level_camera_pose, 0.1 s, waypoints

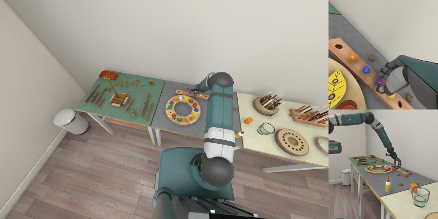R 297 837 705, 0 100 0, 19 0 98, 22, tips 15 28 125, 24 64 126, 7 66 126. Base. Camera 873, 0 85 53, 100 0 0
R574709426500600500519500598022t500500500i500500500m500500500 B500500500

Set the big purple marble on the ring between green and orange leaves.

R574710426500600500519500598005t500504500i500495500m500496500
